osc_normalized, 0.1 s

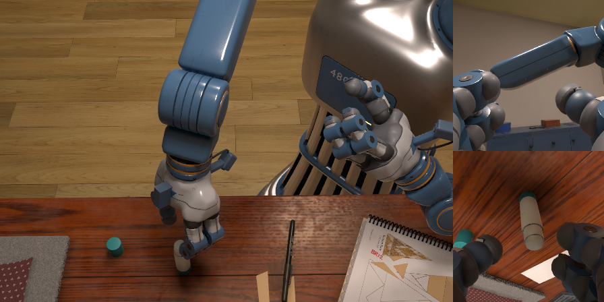R 673 32 870, 26 8 -96, 6 99 10, 40, tips 0 -32 116, 15 31 118, -15 31 118. L 450 133 1035, 32 -70 64, -91 -42 0, 41, tips 0 33 116, 15 -31 117, -15 -31 117. Camera 868 326 1501, -43 -44 -79, -71 70 0

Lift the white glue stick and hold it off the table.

[0.019, 0.007, -0.065, 0.000, 0.000, 0.000, 0.45, 0.000, 0.012, 0.000, 0.000, -0.017, 0.000, 0.000, -0.017, 0.000, 0.000, 0.000, 0.000, 0.000, 0.000, 0.000, 0.27, 0.000, 0.000, 0.000, 0.000, 0.000, 0.000, 0.000, 0.000, 0.000]
